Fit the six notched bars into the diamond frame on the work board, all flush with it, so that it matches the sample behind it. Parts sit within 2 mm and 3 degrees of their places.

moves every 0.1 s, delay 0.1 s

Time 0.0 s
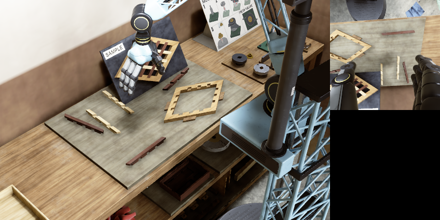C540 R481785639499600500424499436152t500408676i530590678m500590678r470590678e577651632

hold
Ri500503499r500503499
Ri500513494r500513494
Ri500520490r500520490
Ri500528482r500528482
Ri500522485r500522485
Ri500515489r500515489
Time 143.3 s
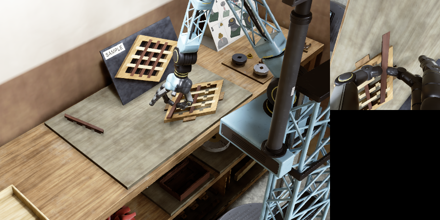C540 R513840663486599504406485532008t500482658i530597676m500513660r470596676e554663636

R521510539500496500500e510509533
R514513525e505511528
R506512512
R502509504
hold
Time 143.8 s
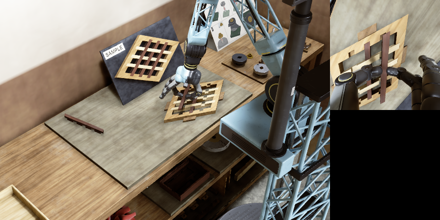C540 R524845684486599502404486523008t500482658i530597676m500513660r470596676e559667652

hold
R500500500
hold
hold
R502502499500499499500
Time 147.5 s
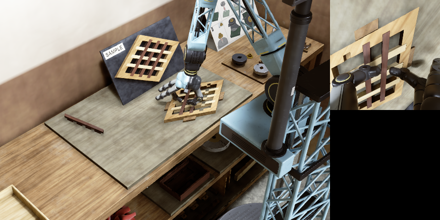C540 R525852684487599503403487523020t500477658i530623658m500520660r470624657e557672658

R500489500
R493480497500499500500
R480474493499498500500e497485469
R464475488500494500500e493488468
R450483483500487500500e484497471
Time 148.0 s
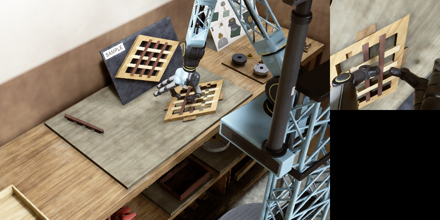C540 R521845683487599503403486521020t500477658i530625657m500520660r470624657e557668650

R441491480500481500500e476505477
R437497479500477501500e474510484
R438499479500475501500
R438500479500475502500
R437500479500475502500
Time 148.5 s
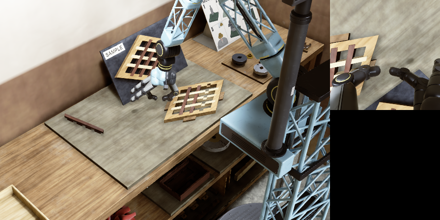C540 R493840672486599498402486488020t500477658i530625657m500520660r470624657e546670639

R438500479499475502500
R438499479499475501500
R438499479499475501500e476522497
R437500479499475502500e475525497
R437500479499475502500e475527499
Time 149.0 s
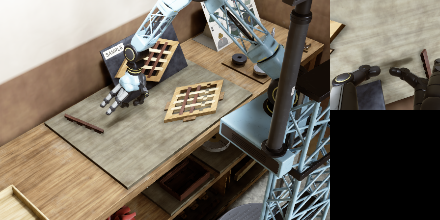C540 R464840662487599492415485450020t500477658i530625657m500520660r470624657e533680636

R438500479499476502500
R438500479499477502500
R440501479500481501500
R446502481500488501500
R456504484500494501500
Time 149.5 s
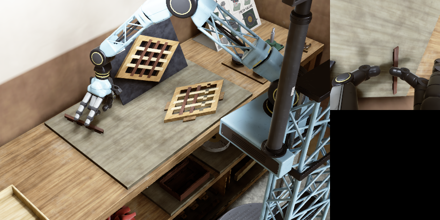C540 R429840650491599485446483417020t500477658i530625657m500520660r470624657e519696635

R471507490
R485507495
hold
R499500500
hold
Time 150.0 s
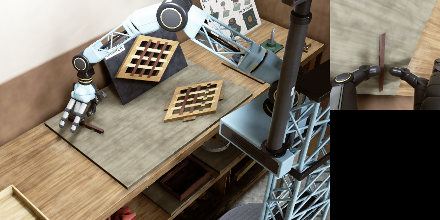C540 R415843645492598485451483415020t500477658i530625657m500520660r470624657e512707633

hold
R501507500
R502515501500500501500
R502523501e494511500
R501524501
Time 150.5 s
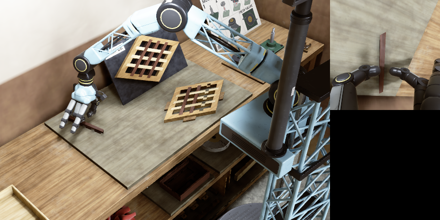C540 R415844645491598485451482415020t500477658i530625657m500520660r470624657e512708634

R500518500
R500510501
R500503501
hold
hold
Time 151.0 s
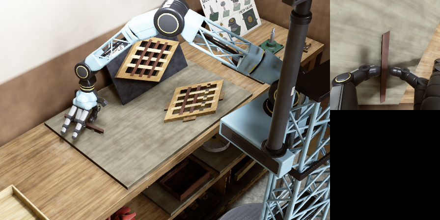C540 R415853645491598485451482415020t500477658i530625657m500520660r470624657e509712634

Rt500504500m500497500
Rt500505500m500495500
Rt500505500
Rt500504500m500495500
Rt500504500m500495500
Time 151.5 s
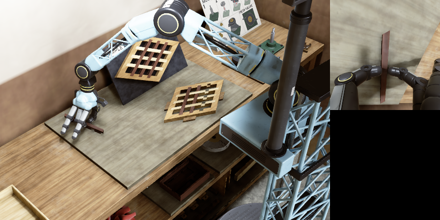C540 R415853645491598485451482415012t500481658i530625657m500516660r470624657e509712634

Rm500495500
Rt500499499m500499500
Rt500501498i500498501m500497498r500499501
Rt500504497i500494505m500493496r500493506
Rt500506497i500493506m500491495
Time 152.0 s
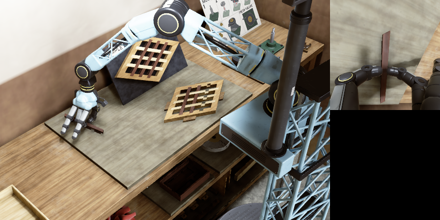C540 R415853645491598485451482415009t500482658i530623658m500514660r470624658e509712634

Ri500492506r500492506
Rt500507497i500492506m500490495r500492506
Ri500492506r500492506
Ri500492505r500492505
Ri500492505r500492505
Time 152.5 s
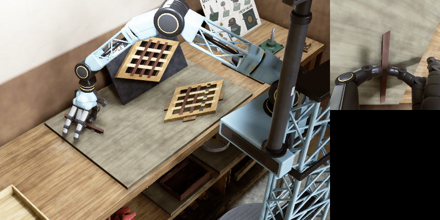C540 R415853645491598485451482415008t500482658i530613666m500514660r470613666e509712634

R501496500i500492505r500492505
R501488500i500492505r500492505
R508478496i500492505r500492505
R519471490
R536472491
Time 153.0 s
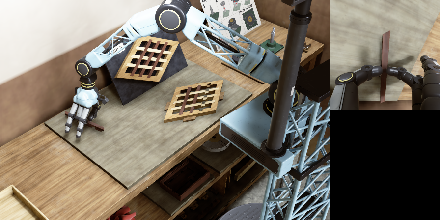C540 R417848644491598485451482415008t500482659i530600674m500513660r470600674e511709634

R551481500500501500500
R561490512500504499500
R564496519500509499500e530465509
R563498522500514499500e529469507
R562499524500519499500e528472507
